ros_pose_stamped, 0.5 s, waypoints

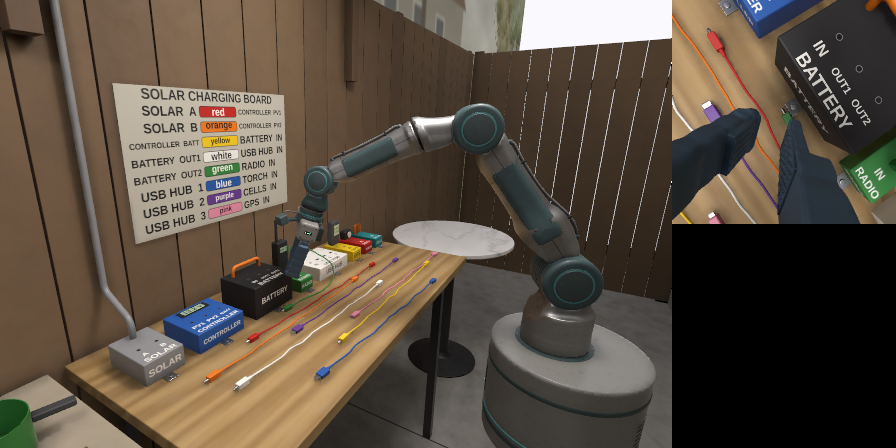R 583 367 123, 21 25 -95, 77 -64 0, 22. Base. Camera -135 985 513, 65 -71 -27, -74 -67 0
pose: {position: {x: 0.5832, y: 0.3672, z: 0.1230}, orientation: {x: -0.892, y: -0.421, z: -0.148, w: 0.070}}
gripper: {position: 0.0222}
base: {forward: 0.0000, left: 0.0000, turn_left: 0.000}

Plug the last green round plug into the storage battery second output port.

pose: {position: {x: 0.5980, y: 0.3876, z: 0.1229}, orientation: {x: -0.849, y: -0.528, z: -0.009, w: 0.012}}
base: {forward: -0.0001, left: 0.0000, turn_left: 0.000}
